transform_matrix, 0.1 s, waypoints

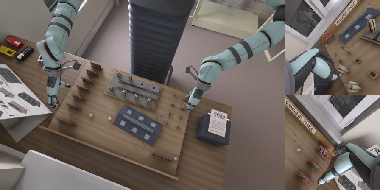R 633 -246 148, 0 0 -100, 100 0 0, 81, tips 13 -10 103, 18 89 104, 3 90 105. L 459 282 88, 2 0 -100, -100 1 -2, 19, tips 12 -18 104, 13 -62 105, 5 -36 62. Base. Camera 770 132 758, -39 -9 -92, -33 94 4
right matrix: 0.001 1.000 -0.002 0.633 1.000 -0.001 0.003 -0.246 0.003 -0.002 -1.000 0.148; gripper: 0.081; thumb: 0.013 -0.010 0.103; index: 0.018 0.089 0.104; middle: 0.003 0.090 0.105
left matrix: -0.010 -1.000 0.019 0.459 -1.000 0.010 -0.002 0.282 0.002 -0.019 -1.000 0.088; gripper: 0.019; thumb: 0.012 -0.018 0.104; index: 0.013 -0.062 0.105; middle: 0.005 -0.036 0.062
base: 0.000 0.000 0.000

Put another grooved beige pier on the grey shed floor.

right matrix: 0.001 1.000 -0.002 0.633 1.000 -0.001 -0.001 -0.246 -0.001 -0.002 -1.000 0.148
left matrix: -0.010 -1.000 0.019 0.459 -1.000 0.010 -0.002 0.283 0.002 -0.019 -1.000 0.083; gripper: 0.015; thumb: 0.012 -0.022 0.104; index: 0.013 -0.058 0.105
base: -0.001 0.000 0.000
